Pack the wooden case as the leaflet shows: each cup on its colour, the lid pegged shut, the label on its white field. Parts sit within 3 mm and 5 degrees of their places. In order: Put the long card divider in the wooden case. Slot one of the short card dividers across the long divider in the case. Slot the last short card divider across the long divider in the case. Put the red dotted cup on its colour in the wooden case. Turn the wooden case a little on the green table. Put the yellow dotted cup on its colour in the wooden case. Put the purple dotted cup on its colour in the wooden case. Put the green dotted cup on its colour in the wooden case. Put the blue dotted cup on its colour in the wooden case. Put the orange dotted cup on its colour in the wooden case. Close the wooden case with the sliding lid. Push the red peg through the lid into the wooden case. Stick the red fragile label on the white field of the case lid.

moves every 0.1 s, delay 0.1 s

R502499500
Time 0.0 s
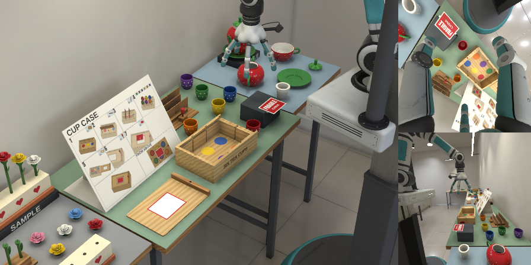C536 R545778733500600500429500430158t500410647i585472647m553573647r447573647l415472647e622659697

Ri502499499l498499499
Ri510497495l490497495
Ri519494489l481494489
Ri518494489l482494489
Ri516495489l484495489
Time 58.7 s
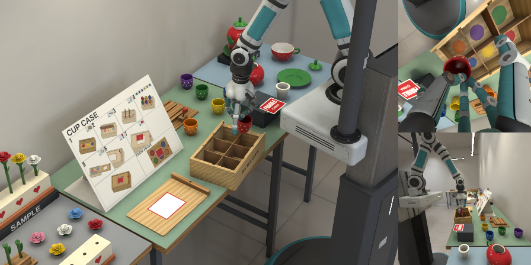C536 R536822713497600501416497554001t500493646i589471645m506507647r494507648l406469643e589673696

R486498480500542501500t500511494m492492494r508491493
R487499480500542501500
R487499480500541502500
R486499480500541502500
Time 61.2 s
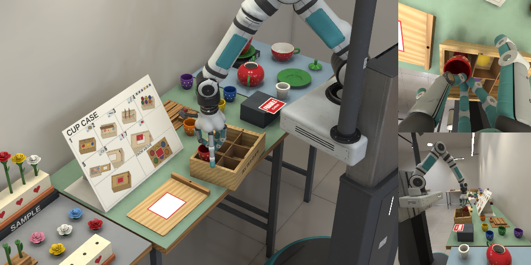C536 R513832683507600502595493530001t500493646i589471645m506507648r494507648l406469643e567685683

R501517500t500511493
R501514500
R501510500r509491494
R502507500t500509495m494494495r507493495l496499497
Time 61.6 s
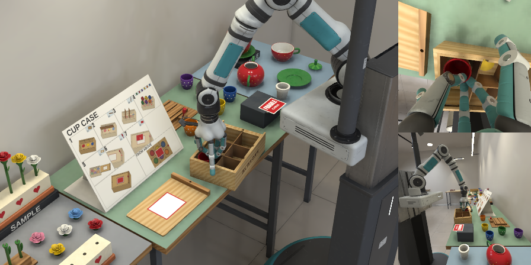C536 R513840683507600502595493530001t500493646i589471645m506507648r494507648l406469643e561690683

R502504500t500503498m498498498r502498498l498500499
R501502500t500499500m500500499r500500499l499500500
R501500500m501500500
Rt500499500m501500500r500500499
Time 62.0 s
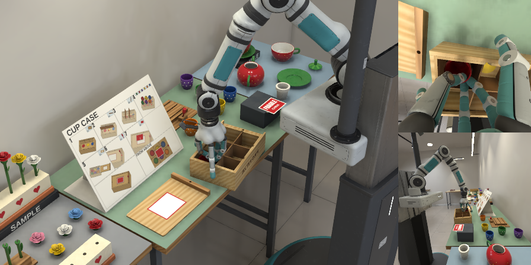C536 R513843683507600502595493530003t500493646i589471645m507508648r493508648l405469644e560691683

R503499500t500499500r499500500
R503498501t500496500i504499498m501502500r498502500l497499498
R504496501t500496500m501503500
R503494501t500498500
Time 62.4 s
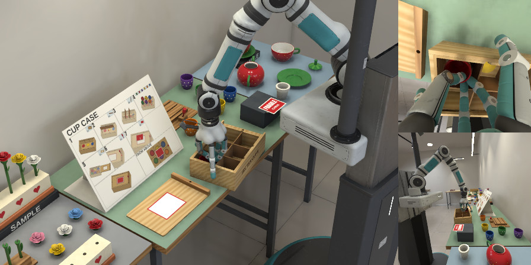C536 R514843683507600502595493530006t500491646i589471645m508509648r492509648l405469643e560691683

R503495500i502499499
Ri504499498m500500499l497499498
Ri511496493r501500499l491497494
Rt500499500i515495490m499499499l491497493
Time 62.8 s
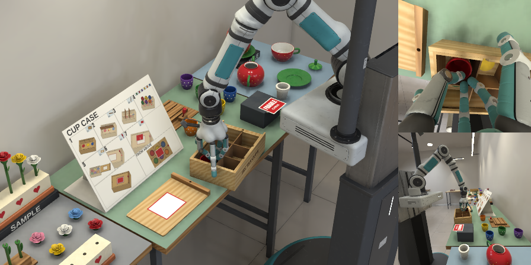C536 R515841683507600502595493530010t500488646i593470643m509511648r491510648l402468641e561690683

R501499500i514495490
R501495500i510496492l496499497
R501490500l496499496
R501483500i504499497r501500500
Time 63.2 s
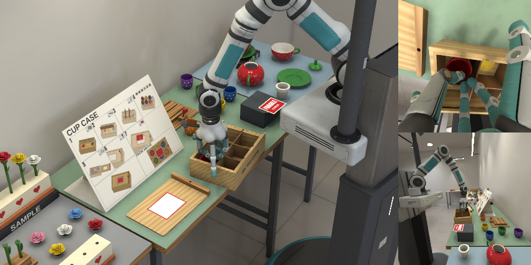C536 R515841683507600502595493530010t500488646i609465632m508510647r492510647l396466637e561690683

R502479500l496499497
R502478500
R501481500l495498496
R501488500
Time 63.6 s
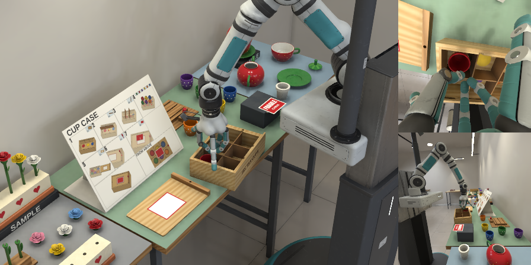C536 R515833683507600502595493530010t500487646i613463629m508510647r493510647l394466635e567685683

Rl496499496
R501499500l496499496
hold
R501499501500498500500t500498501m501501500r499502500
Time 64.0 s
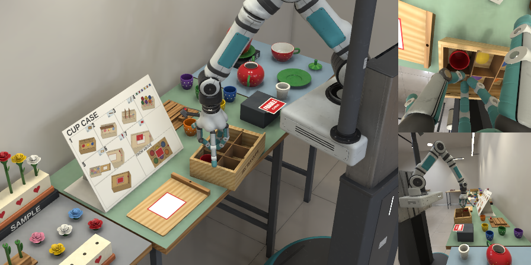C536 R515830683507600502595493530010t500487646i613464629m508510647r493510647l390464632e569684683

R503499502500490500500t500495501m503504500r497504500
R505500504500479501500t500491501m505507500r495507500
R506500506499469501500t500489500m506509500r494509500
R508500507499464501500t500489500m507510500r493510500
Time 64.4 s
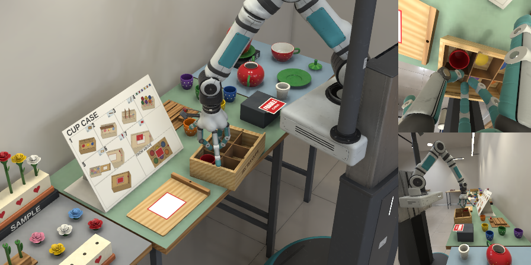C536 R515830684506600503589493544018t500483647i613464629m510513647r490513647l388464629e569683683

R508501507499461501500t500489500m507510500r493510500
R508501507499461501500t500489500m507510500r492510500
R508500508499461501500t500489500m507510500r492510500
R508500508499461501500t500488499m507510500r492510500
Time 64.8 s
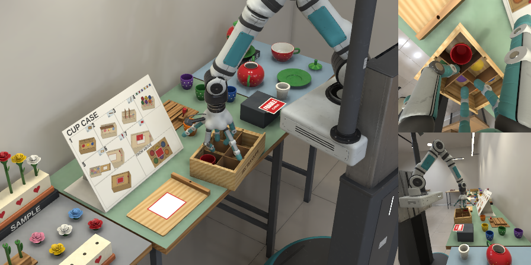C536 R518831687503600504553495585045t500469647i613464629m518524646r482524647l388464629e571682684

R508500507499460500500t500488500m507510500r493510500
R508501507499460500500t500488500m507510500r493510500
R508501507499461500500t500489500m507510500r493510500
R508500508499461500500t500489500m507510500r493510500
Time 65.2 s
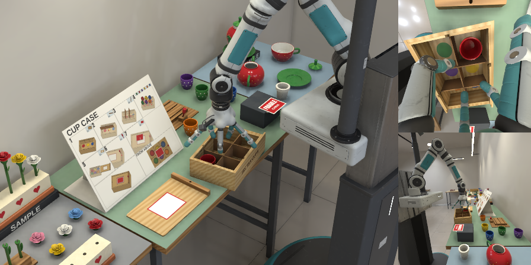C536 R521831690500600503497497600074t500454647i613464629m526536647r474536647l388464629e572681686

R508500508499461500500t500489500m507510500r493510500
R508501508499460500500t500489500m507510500r493510500
R507500507499460499500t500490500m507509500r494509500
R507500507499462499500
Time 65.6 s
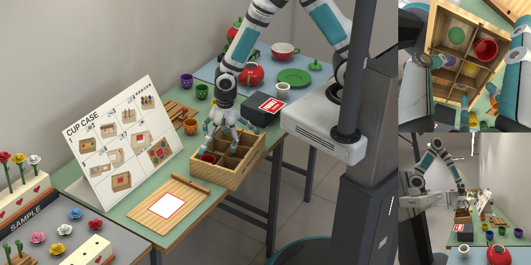C536 R524832693499600501443498582102t500441647i613464629m534547647r466547647l388464629e573680688

R506500506499470499500
R505500504500479500500
R503500502500489500500
R502499500500496500500
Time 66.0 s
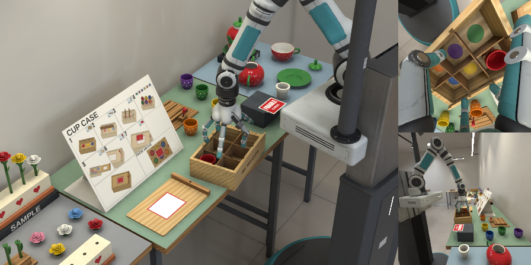C536 R526832695500600500413500549115t500435647i613464629m539553647r462553647l388464629e574680690

R501499500
hold
R501501500
R501507500
